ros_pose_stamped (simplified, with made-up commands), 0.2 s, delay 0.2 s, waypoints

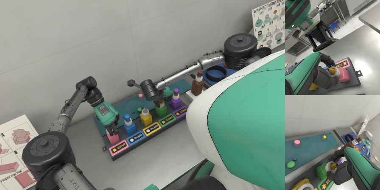R 481 -92 128, 0 0 -100, 44 -90 0, 27, tips 14 26 124, 24 68 125, 6 69 125, -10 43 56, -22 42 51. L 482 177 129, 0 0 -100, 98 20 0, 27, tips 15 -25 124, 24 -68 125, 6 -68 125, -10 -43 56, -22 -41 51. Base. Camera 45 194 776, 61 -27 -74, -50 -86 -10
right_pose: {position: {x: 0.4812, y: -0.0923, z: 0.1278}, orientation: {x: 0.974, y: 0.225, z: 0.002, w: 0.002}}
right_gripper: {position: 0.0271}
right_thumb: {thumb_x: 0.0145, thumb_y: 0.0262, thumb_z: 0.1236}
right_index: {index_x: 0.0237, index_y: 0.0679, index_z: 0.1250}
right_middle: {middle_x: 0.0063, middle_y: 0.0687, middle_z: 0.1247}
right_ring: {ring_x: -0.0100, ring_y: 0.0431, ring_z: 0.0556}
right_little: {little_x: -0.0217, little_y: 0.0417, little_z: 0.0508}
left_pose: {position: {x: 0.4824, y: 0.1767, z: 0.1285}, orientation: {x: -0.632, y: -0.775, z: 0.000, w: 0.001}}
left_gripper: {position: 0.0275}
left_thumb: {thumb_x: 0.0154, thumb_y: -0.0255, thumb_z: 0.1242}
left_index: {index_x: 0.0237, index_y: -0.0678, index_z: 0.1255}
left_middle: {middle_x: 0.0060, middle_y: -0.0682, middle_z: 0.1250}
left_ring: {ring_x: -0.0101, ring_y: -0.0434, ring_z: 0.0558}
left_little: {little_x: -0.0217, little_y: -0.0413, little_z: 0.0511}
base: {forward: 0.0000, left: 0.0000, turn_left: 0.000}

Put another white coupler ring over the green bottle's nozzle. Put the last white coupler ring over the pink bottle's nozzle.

right_pose: {position: {x: 0.4812, y: -0.0923, z: 0.1258}, orientation: {x: 0.919, y: 0.395, z: -0.001, w: 0.001}}
right_gripper: {position: 0.0301}
right_thumb: {thumb_x: 0.0146, thumb_y: 0.0251, thumb_z: 0.1236}
right_index: {index_x: 0.0239, index_y: 0.0701, index_z: 0.1248}
right_middle: {middle_x: 0.0063, middle_y: 0.0707, middle_z: 0.1246}
right_ring: {ring_x: -0.0101, ring_y: 0.0434, ring_z: 0.0554}
right_little: {little_x: -0.0210, little_y: 0.0408, little_z: 0.0518}
left_pose: {position: {x: 0.4824, y: 0.1767, z: 0.1265}, orientation: {x: -0.481, y: -0.877, z: 0.001, w: 0.001}}
left_gripper: {position: 0.0305}
left_thumb: {thumb_x: 0.0156, thumb_y: -0.0235, thumb_z: 0.1242}
left_index: {index_x: 0.0239, index_y: -0.0690, index_z: 0.1254}
left_middle: {middle_x: 0.0060, middle_y: -0.0704, middle_z: 0.1250}
left_ring: {ring_x: -0.0102, ring_y: -0.0437, ring_z: 0.0556}
left_little: {little_x: -0.0210, little_y: -0.0404, little_z: 0.0522}
base: {forward: 0.0003, left: 0.0000, turn_left: 0.000}
